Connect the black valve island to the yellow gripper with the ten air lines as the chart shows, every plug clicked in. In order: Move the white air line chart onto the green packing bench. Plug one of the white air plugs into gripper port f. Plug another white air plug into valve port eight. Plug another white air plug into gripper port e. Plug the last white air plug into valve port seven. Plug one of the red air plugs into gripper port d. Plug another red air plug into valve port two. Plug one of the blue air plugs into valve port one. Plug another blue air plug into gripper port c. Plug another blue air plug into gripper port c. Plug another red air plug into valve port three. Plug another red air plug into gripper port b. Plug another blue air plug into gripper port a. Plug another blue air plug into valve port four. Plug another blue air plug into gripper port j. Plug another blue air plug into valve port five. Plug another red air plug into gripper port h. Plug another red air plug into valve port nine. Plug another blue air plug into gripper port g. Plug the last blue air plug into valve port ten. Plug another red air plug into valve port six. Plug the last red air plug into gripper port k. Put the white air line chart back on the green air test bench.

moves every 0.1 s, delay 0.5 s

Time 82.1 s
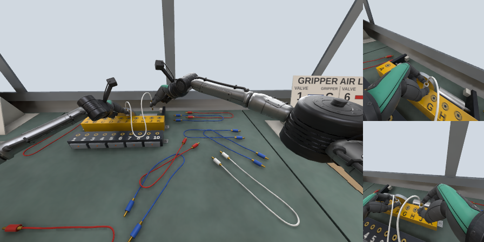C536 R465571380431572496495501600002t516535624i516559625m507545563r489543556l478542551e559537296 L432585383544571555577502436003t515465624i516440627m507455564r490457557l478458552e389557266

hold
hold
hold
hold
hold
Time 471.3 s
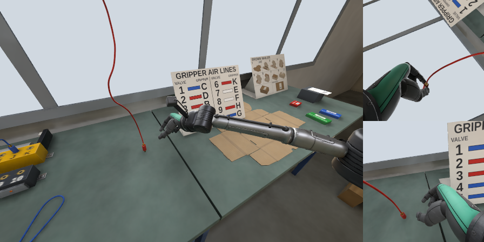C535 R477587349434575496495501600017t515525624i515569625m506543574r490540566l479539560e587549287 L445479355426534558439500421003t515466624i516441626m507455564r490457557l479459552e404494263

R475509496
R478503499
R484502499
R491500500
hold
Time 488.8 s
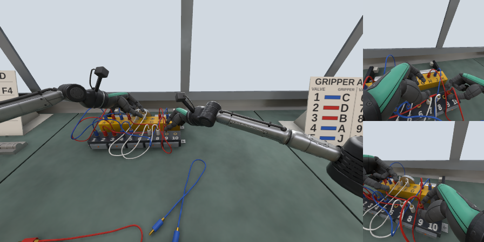C535 R482587360431573499495497600002t515534624i517558626m506545562r490543556l478542551e586553287 L456572364569572503505500400014t515474624i515433625m506456575r490460566l478461560e384538263

R500501500498500499500
R501503500497500499500
R501505500
R500506500
R500505500
R500504500
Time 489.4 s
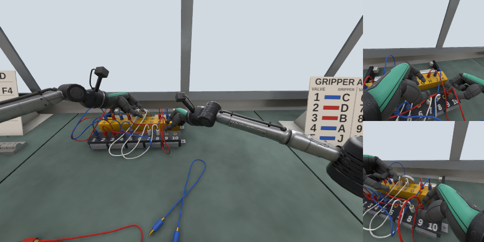C535 R482587360432573499495497600002t515534624i517558626m506545562r490543556l478542551e586553287 L456572364569572503505500400014t515474624i515433625m506456575r490460566l478461560e384538263

hold
hold
hold
hold
R500504499t502524490i503476488m500500501r500499501
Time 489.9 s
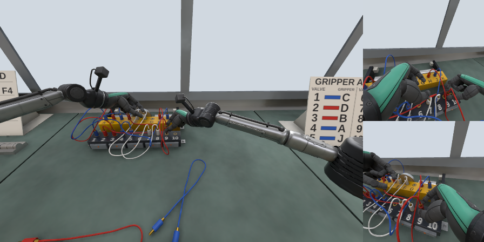C535 R482589360432573497495499600002t515534624i517558626m506545562r490543556l478542551e586554287 L456572364569572503505500400014t515474624i515433625m506456575r490460566l478461560e384538263

R500508499t504534484i506467481
R501511500t504534483i506466480
R501512500t504535483r500501499
R501513500
R502514500i507466481m500500499
R501514501
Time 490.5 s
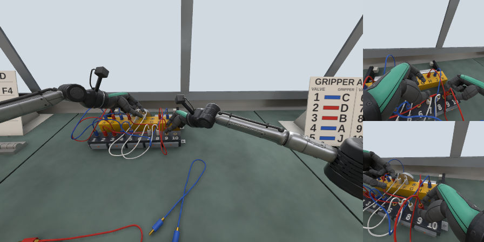C535 R482590360432573497495499600002t515534624i517558626m506545563r490543556l478542551e586554287 L456572364569572503505500400014t515474624i515433625m506456575r490460566l478461560e384538263

hold
R502510500
R502510499e501498500
Re501498500
R501510498
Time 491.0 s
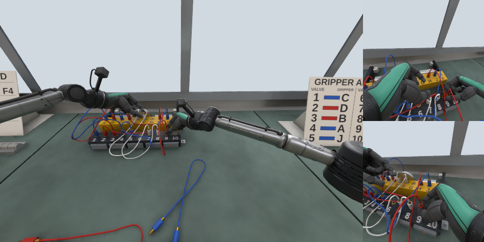C535 R482593360431573497494498600001t516534624i516557625m506545563r490543556l478542551e586556287 L456572364569572503505500400014t515474624i515433625m506456575r490460566l478461560e384538264

R500509499
R499509500
R500506500t501535483
R500502500 L500500501
hold
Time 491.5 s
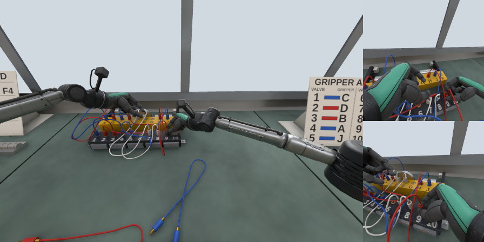C535 R482593360431573498494498600001t517534624i516557625m506545562r490543556l478542551e586555287 L456572364569572503505500400014t515474624i515433625m506456575r490460566l478461560e384538264

R501503500499500499500
R501503499
hold
Rt501527489i505473487 Lt500502500i499498500
R501503500t500510497i501490497 L498497500499500504500
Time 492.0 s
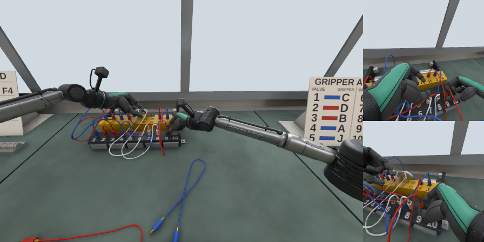C535 R482592360432573497495499600001t515534624i516557625m506545562r490543556l478542551e586555287 L456572364569572503505500400014t515474624i515433625m506456575r490460566l478461560e384538263

Rt500499500i500501500 L496493500499500509500i500498500
Rt500499500i500501500 L492487500499500515500
R500502500t500499500i500502500 L489483499499500521500
R500497500t500498500 L486480496499499525500
R501492500t500495499i499505499m500500502r500499501l500499501 L483482490498497527500e506474502
R505481500t500491499i499509499r500500503l500500503 L480486481497494528500e503473497
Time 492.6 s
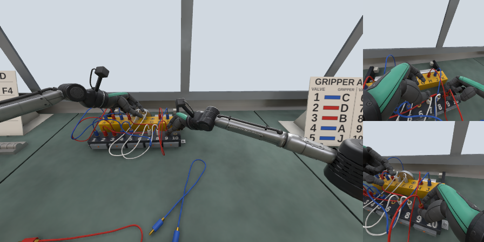C535 R482592360432573497495499600002t515534624i516558626m506545562r490543556l478542551e586555287 L455572364568573503504499400016t514475624i515432625m506456575r490460566l478461560e384537263

R510471500500500498500t499493500i499508500m500500505r500499504l500499504 L476489472496491527500
R515462499500500493500t500497500m500497506r500497505l501498506 L473494464495489526500
R517455499500500487500m500499507r500498506 L470497459495487525500
R517454499500500480500t500501500m500500505r500500503l500499502e496463505 L469500456493487525500
R513457495500500477500m500501504r500500503l500500502e491461506 L468503455492486524500
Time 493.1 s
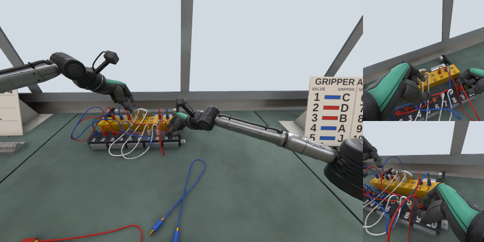C535 R482591360432574496495500600009t515529624i516562625m506545563r490543556l478542552e586553287 L446563361531595502508499400017t515476624i515431625m506456575r490460566l478461560e386524264

R505465485500500484500e494470503 L468505456491486524500
R496476473m500500502 L468507457489487524500
R487488460500500504500r500500501l501499501 L471508460488487523500e502495500
R480498451499500512500 L474510464487486522500e506493505
R478507450498499516500 L479511471486487521500e511489510
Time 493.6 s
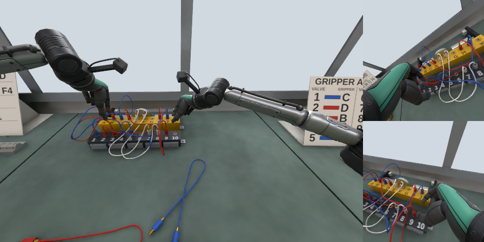C535 R491570360450587497495500600017t515524624i515569626m507543572r490541564l478540558e587537288 L429561341485599494530499405017t515476624i515431625m506456575r490460566l478461560e383518258

R479511455499499517500 L484512478487489519500e516482512
R485512467499499515500 L489510486490491514500e518482512
R491509479499500511500 L494506492493494509500e515487510
R496505490499500505500 L497504497496497505500e509492506
L499501499498499502500
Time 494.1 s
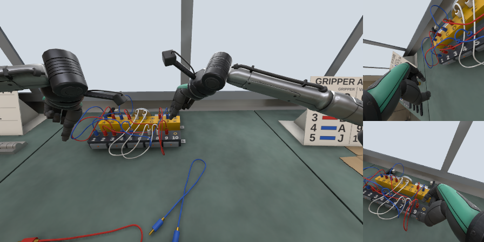C535 R486562341449586497495500600016t515525624i515569626m507543574r490540566l479539560e592536285 L412564319452582469553499415017t515476624i515431625m506456575r490460566l478461560e385515258

hold
hold
hold
R500500500
L501501500
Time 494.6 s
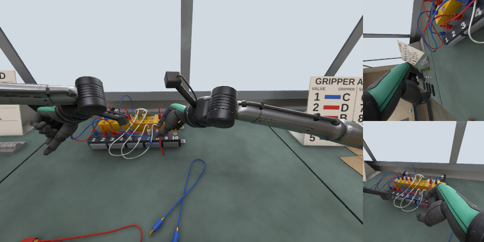C535 R480566328434575496495501600016t515525624i515569626m507543574r490540566l479539560e595542283 L407567313442567453563499422017t515476624i515431625m506456575r490460566l478461560e391508262

hold
hold
hold
B499499500
B497495501
B494489503
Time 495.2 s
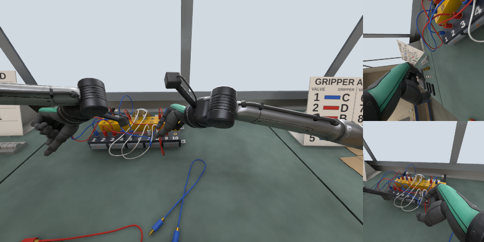C535 R480566328434575496495501600016t515525624i515569626m507543574r490540566l479539560e595542283 L408568313442566452563499422017t515476624i515431625m506456575r490460566l478461560e391509262

B490483505
B487478506
B484473507
B481468509
B478464510
B476460511
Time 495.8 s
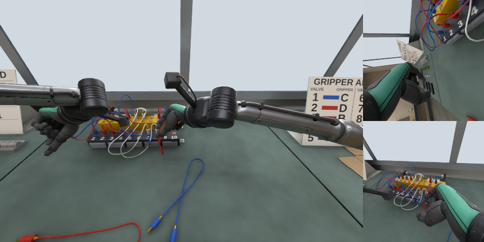C535 R480566328434575496495501600016t515525624i515569626m507543574r490540566l479539560e596542282 L408568313442566452563499422017t515476624i515431625m506456575r490460566l478461560e392509262

B474456511
B473453512
B472451513
B471450514
B470449513
